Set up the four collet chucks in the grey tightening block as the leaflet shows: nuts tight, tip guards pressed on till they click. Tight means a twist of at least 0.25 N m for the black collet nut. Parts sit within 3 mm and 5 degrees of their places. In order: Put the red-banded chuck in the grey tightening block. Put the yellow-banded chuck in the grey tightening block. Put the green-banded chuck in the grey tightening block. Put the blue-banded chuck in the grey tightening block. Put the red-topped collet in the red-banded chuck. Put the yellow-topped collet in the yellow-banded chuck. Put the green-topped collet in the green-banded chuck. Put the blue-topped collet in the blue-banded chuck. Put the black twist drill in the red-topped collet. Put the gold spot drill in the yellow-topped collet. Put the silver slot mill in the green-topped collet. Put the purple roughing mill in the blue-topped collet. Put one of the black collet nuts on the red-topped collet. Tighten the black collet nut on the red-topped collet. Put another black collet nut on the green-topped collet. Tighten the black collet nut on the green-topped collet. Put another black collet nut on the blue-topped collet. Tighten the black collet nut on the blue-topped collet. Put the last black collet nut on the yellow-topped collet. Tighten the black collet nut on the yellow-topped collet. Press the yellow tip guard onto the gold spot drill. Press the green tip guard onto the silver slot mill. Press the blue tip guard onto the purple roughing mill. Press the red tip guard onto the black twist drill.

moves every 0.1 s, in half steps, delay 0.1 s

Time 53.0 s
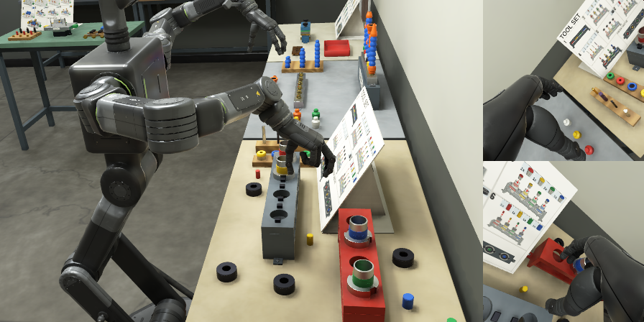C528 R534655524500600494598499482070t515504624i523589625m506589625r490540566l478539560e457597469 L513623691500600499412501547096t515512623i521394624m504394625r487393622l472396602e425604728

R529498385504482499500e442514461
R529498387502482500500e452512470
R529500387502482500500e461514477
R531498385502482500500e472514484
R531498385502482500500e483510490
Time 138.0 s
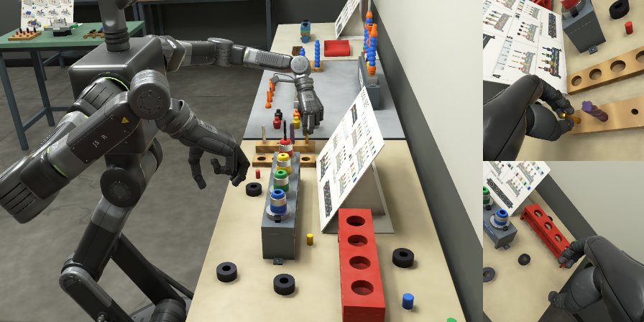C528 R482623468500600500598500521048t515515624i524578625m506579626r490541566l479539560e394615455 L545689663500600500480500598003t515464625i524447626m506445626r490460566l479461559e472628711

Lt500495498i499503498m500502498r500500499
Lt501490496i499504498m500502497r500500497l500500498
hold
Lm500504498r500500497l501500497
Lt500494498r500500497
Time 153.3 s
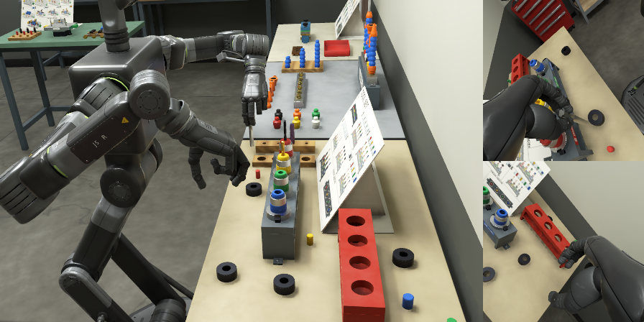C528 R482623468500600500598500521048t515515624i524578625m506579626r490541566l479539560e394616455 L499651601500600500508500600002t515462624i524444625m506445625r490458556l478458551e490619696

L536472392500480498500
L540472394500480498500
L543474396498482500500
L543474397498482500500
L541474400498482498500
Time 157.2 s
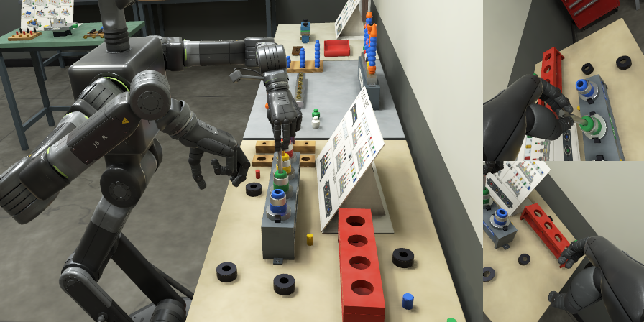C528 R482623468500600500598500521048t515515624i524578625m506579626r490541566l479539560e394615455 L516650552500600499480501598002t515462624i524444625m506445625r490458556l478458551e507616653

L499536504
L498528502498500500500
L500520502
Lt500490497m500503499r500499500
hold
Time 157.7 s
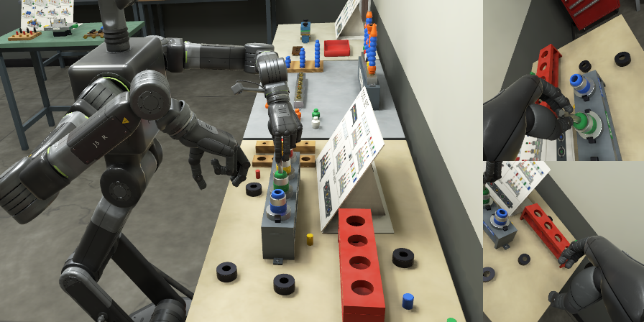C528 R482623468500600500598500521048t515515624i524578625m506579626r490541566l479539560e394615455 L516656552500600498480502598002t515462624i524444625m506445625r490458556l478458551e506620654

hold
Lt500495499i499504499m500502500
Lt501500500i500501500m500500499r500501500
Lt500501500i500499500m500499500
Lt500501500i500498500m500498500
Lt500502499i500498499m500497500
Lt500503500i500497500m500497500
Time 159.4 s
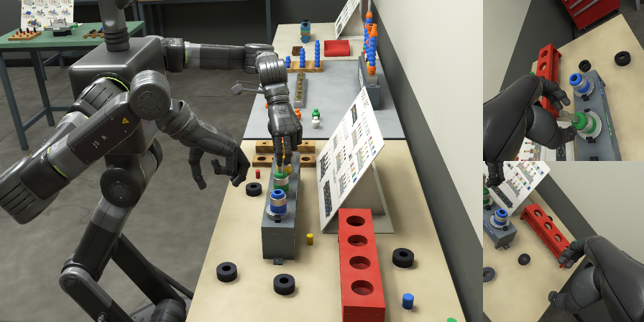C528 R482623468500600500598500521048t515515624i524578625m506579626r490541566l479539560e394615455 L516656552500600498480502598034t515478624i524429625m506429625r490460566l479460559e506620654

L500480502
L498458502l500501500
L501440510
L507430523e502458514
Re500508500 L518446548
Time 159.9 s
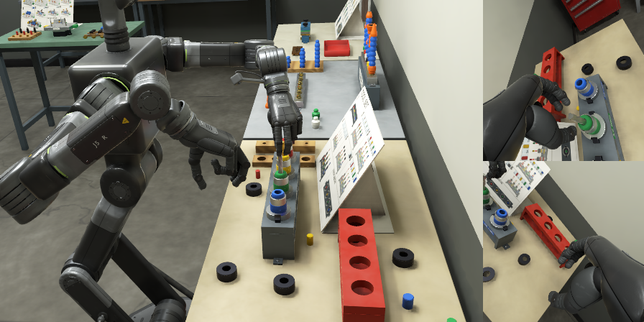C528 R482623468500600500598500521048t515515624i524578625m506579626r490541566l479539560e394615455 L517646553500600498480502598034t515478624i524429625m506429625r490460566l479461559e507614655

L528476573
L537510594502500502500
L542524603
L542530605502500500500
L540532606
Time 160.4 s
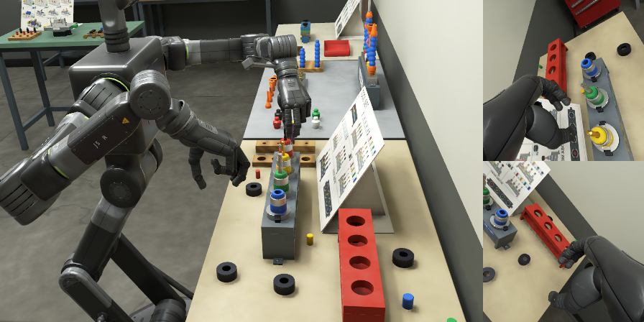C528 R482623468500600500598500521048t515515624i524578625m506579626r490541566l479539560e394616455 L527647577500600498480502598034t515478624i524429625m506429625r490460566l479461559e503617673

L538532608502500500500e464514579
L535534608
L531534611
L525534612
L519532614502500500500
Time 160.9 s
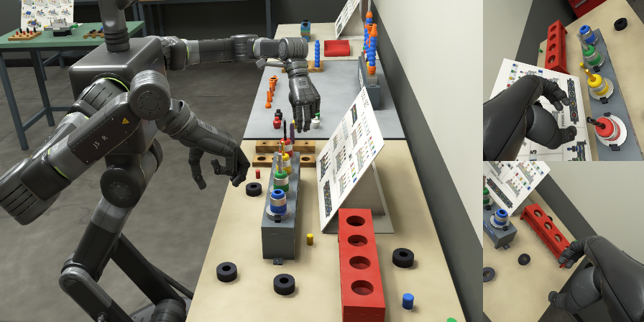C528 R482623468500600500598500521048t515515624i524578625m506579626r490541566l479539560e394616455 L534655601500600499480501598034t515478624i524429625m506429625r490460566l479461559e493621691

L513532613
L507534616e444502564
L503534615
L497532613
L491532616
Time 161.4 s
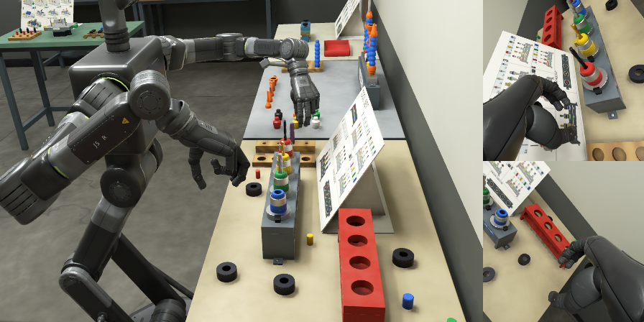C528 R482623468500600500598500521048t515515624i524578625m506579626r490541566l479539560e394616455 L536664632500600500480500598034t515478624i524429625m506429625r490460566l479461559e479622707

L489532614
L487532615
L488532610
L488530605
L489532586
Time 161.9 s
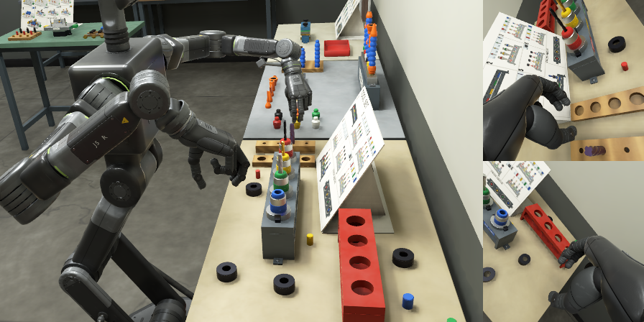C528 R482623468500600500598500521048t515515624i524578625m506579626r490541566l479539560e394616455 L533672657500600499479501598034t515478624i524429625m506429625r490460566l479461559e464621717

L493534557
L496530531
L500516514
hold
hold
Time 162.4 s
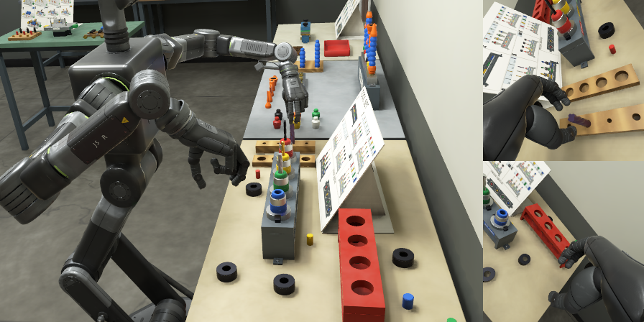C528 R482623468500600500598500521048t515515624i524578625m506579626r490541566l479539560e394616455 L532677666500600500479500598034t515478624i524429625m506429625r490460566l479461559e460621719

hold
hold
hold
L501500496
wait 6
L500516502t500495500i500504500m500504500e502496500
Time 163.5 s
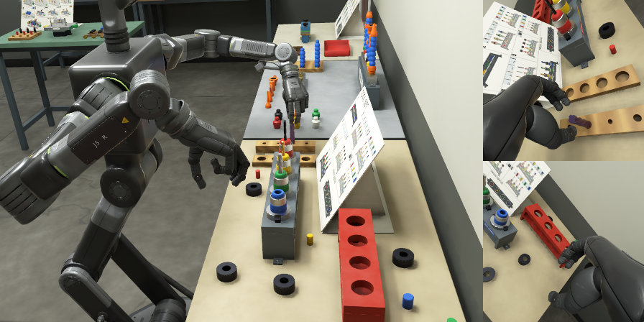C528 R482623468500600500598500521048t515515624i524578625m506579626r490541566l479539560e394616455 L532677665500600500480500598034t515478624i524429625m506429625r490460566l479461559e461621719

L500532502
L500540502t500495500i500504500m500504500
L500538502t500495500i500505500m500504500
L500524502t500496500m500504500
Lt500496500i500505500m500504500
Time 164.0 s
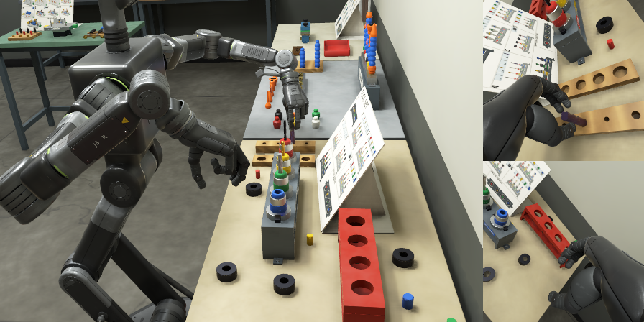C528 R482623469500600500598500521048t515515624i524578625m506579626r490541566l479539560e394616455 L532685665500600500479500598019t515470625i524436625m506436625r490460566l479461559e461623718

Lt500495500i500505500m500504500
Li500505500m500504500
Lt500495500i500505500m500504500
Lt499500500i499505500m500504500
Lt500498499i499501500m501500500
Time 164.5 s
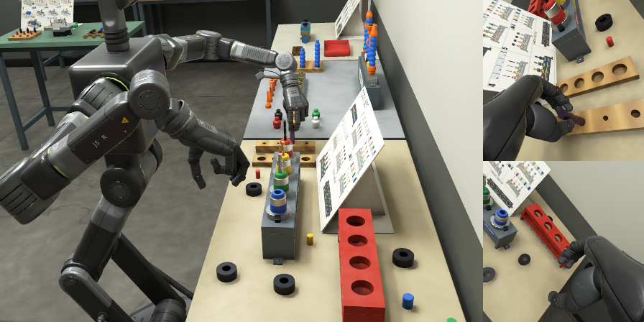C528 R482623468500600500598500521048t515515624i524578625m506579626r490541566l479539560e394616455 L532685665500600500479500598010t515466625i524442626m506441625r490460566l479461559e461623718

Lt501493498i499502499m500501499r500500499
Lt501488496i499503498m500502498r500500497l501499498
Lt501488496i499505498m500504498
Li499506498m500505498r500500497l501499497
Lr500500497
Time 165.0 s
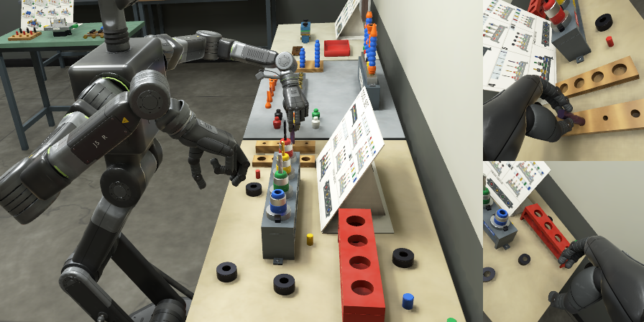C528 R482623468500600500598500521048t515515624i524578625m506579626r490541566l479539560e394616455 L532686665500600500480500598008t515464624i524441625m506440625r490460563l479460556e461623718

Lr500500497l500500498
L500488500t501490497r500500497l500500498
L500468500
L500440498r500499497l500499498
L497418492
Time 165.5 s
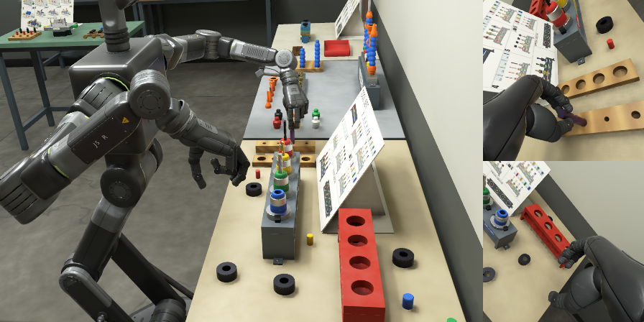C528 R482623469500600500598500521048t515515624i524578625m506579626r490541566l479539560e394616455 L532680665500600500480500598008t515464624i524442625m506440625r490459559l479460554e461621719

L489414475r500499498l500499498
L477424447
L465444420r500499499l500499498
L459460403
L456470393
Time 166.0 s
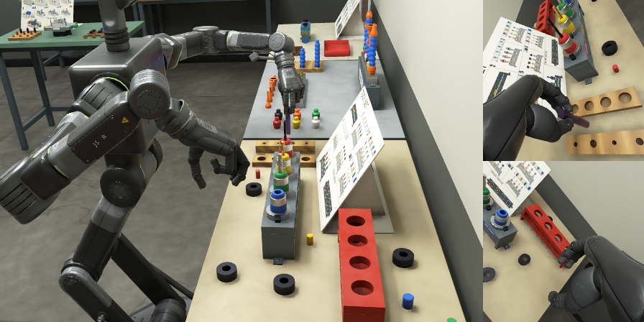C528 R482623469500600500598500521048t515515624i524578625m506579626r490541566l479539560e394616455 L526664651500600500479500598008t515464624i524442625m506440625r490458557l478458551e461618719

L453474391r499499499e528500486
L453474391e536500481
L454476393e547502472
L453476391
L454476393
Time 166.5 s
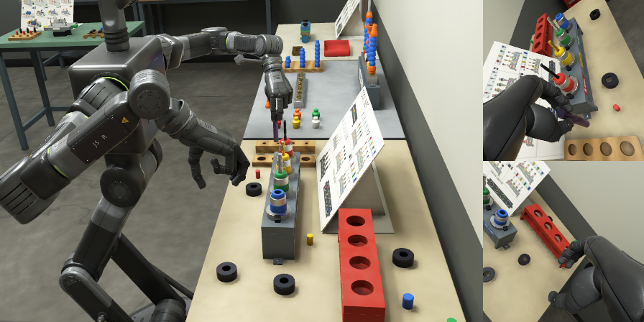C528 R482623468500600500598500521048t515515624i524578625m506579626r490541566l479539560e394616455 L514658624500600500480500598008t515464624i524442625m506440625r490457556l478458551e471619713

L452474393
L452474393
L454474393
L453474391e577494413
L458474393e574488405
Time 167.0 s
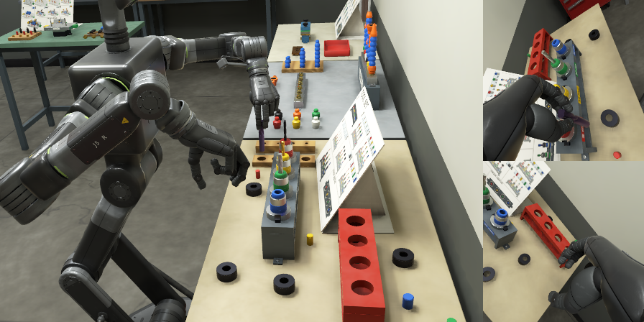C528 R482623468500600500598500521048t515515624i524578625m506579626r490541566l479539560e394616455 L501652594500600500480500598008t515464624i524442625m506440625r490457556l478458551e489620696

L463474390e571486396
L475474388
L487474385
L499474385
L511474388
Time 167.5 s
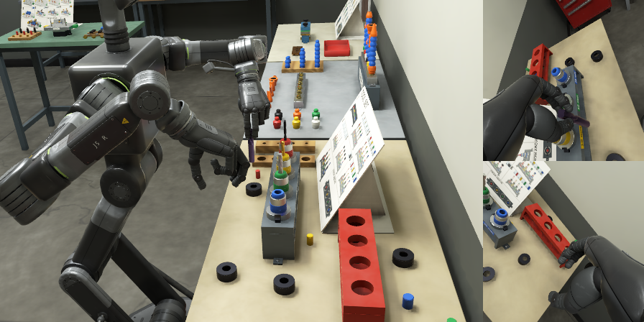C528 R482623468500600500598500521048t515515624i524578625m506579626r490541566l479539560e394616455 L497646568500600500480499598008t515464624i524442625m506440625r490457556l478458551e504617668

L526474390
L538474392
L544476393
L547478397
L546478407e494478408
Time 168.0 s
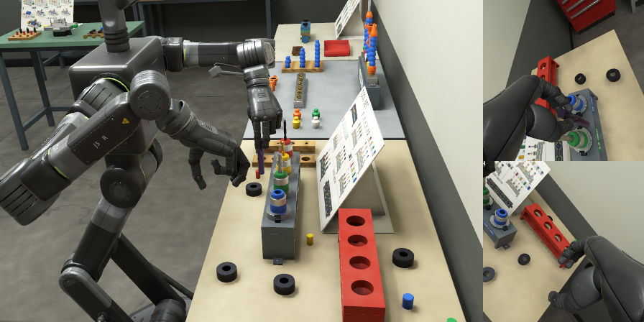C528 R482623468500600500598500521048t515515624i524578625m506579626r490541566l479539560e394616455 L507641538499600501480499598008t515464624i524442625m506440625r490457556l478458551e507612641

L542480420e491474416
L533490441
L519508463
L512510482e496496482
Le499492492
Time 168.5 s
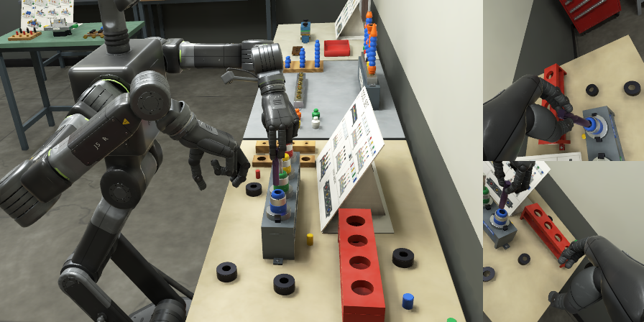C528 R482623468500600500598500521048t515515624i524578625m506579626r490541566l479539560e395616455 L512641526500600500480500598008t515464624i524442625m506440625r490457556l478458551e505609627

hold
hold
hold
hold
Lt502491497m499506497
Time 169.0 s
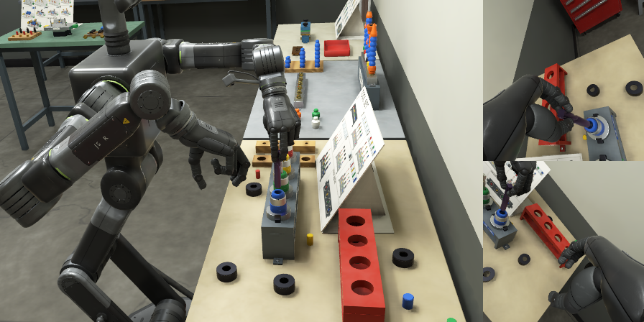C528 R482623468500600500598500521048t515515624i524578625m506579626r490541566l479539560e395617455 L513641526500600500480500598008t515464624i524442625m506440625r490457556l478458551e505609627

L497498504
L497498506
hold
Lt500491497m500504498
hold
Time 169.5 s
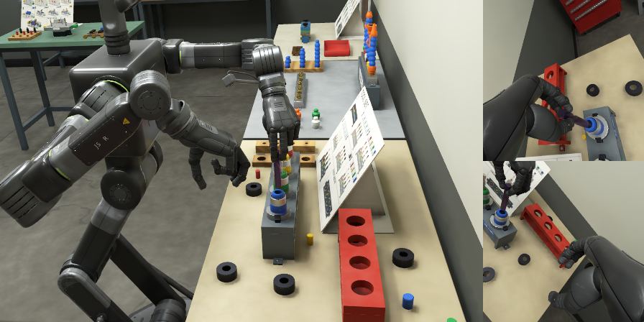C528 R482623468500600500598500521048t515515624i524578625m506579626r490541566l479539560e395617455 L513641527500600500480500598008t516464624i524442625m505441624r490457556l478458551e506609628

hold
hold
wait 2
Re492494501 L496506501e497492494
L496514499e499488496
Re494498501 L496514501e497488496
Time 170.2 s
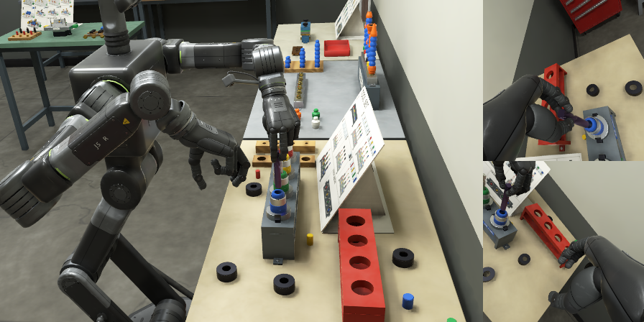C528 R482623468500600500598500521048t515515624i524578625m506579626r490541566l479539560e395616455 L512642527500600500480500598008t516464624i524442625m505441624r490457556l478458551e506607628

L498512502e500492498
L498504502
L499512504
hold
L498498502
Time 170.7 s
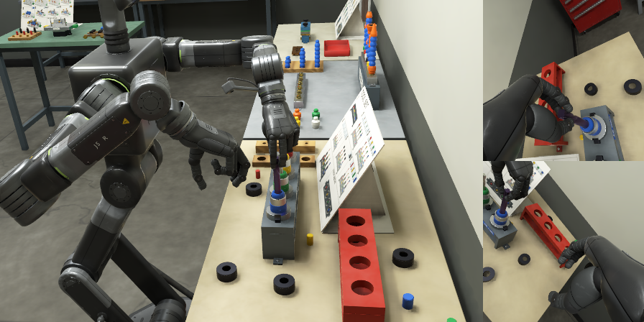C528 R482624468500600500598500521048t515515624i524578625m506579626r490541566l479539560e395616455 L512646526500600500480500598008t516464624i524442625m505441624r490457556l478458551e506607629

L498498502t499491498m500504499
hold
hold
L501512504498500502500
L503526506495500505500
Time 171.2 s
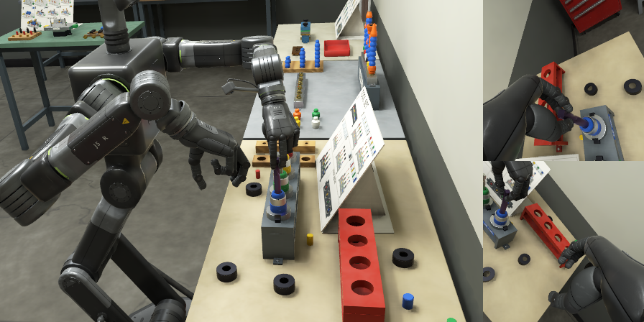C528 R482623468500600500598500521048t515515624i524578625m506579626r490541566l479539560e395616455 L512646526500600500480500598008t515464625i524442625m505441625r490457556l478458551e506608629

L503536508
L501534506
L498528502
L498518502
L498508502
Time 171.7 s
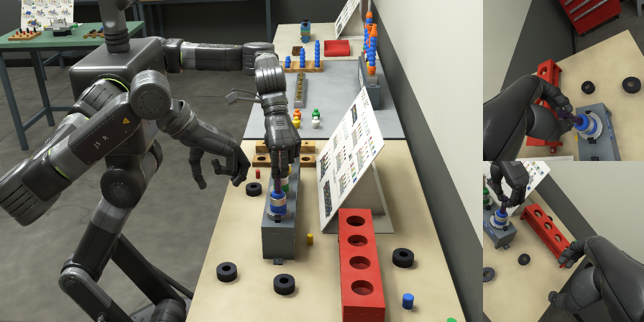C528 R482623468500600500598500521048t515515624i524578625m506579626r490541566l479539560e395616455 L513654527498600498480502598008t515464625i524442625m505441625r490457556l478458551e506614630

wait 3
Lt500495499i500502499m500503499
Lt500501500i500501500m500501500
Li500499500m500499500
Lt500501500i500498500m500498500
Lt500502500i500497500m500497500
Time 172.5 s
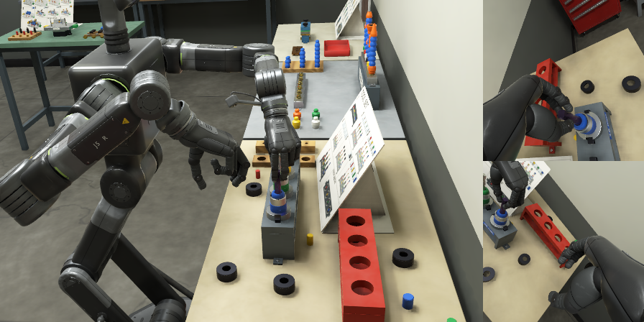C528 R482623468500600500598500521048t515515624i524578625m506579626r490541566l479539560e395616455 L513655527498600498480502598011t514466625i524441625m505439625r490457556l478458551e506614630

Lt500503500i500497500m500497500
Lt500509500i500492500m500492500r500501504l500501503
Lt500513500i500487500m500487500
Lt501516499i500484500m501483500r501503504l501502506
Lt501517499i499483500m501483500r500501505l500501503
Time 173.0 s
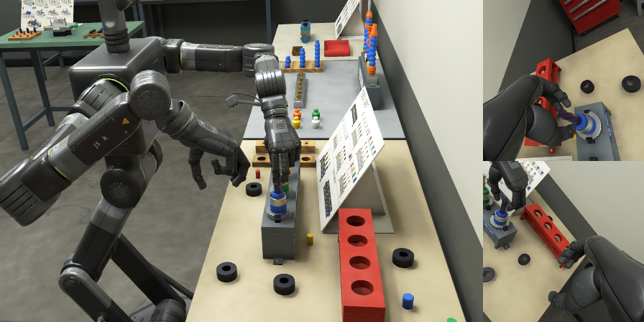C528 R482623468500600500598500521048t515515624i524578625m506579626r490541566l479539560e395616455 L513655527498600498480502598039t515480625i524427625m506425625r490459560l478460554e506614630

Lt500517500i499483500m501483500r500501505l501502503
Lm500490500r500499503l501501503
Lt500506500m500496500r500500502
hold
Lr500500501l500500501
L498496502
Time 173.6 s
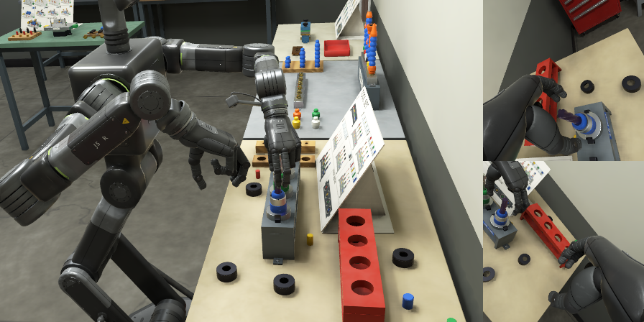C528 R482623468500600500598500521048t515515624i524578625m506579626r490541566l479539560e395616455 L513655527498600498480502598072t515496624i523410625m506409625r490460566l479461559e506614630

L498494502
L498492502
L498480502
L498458502
L495440509e500464502
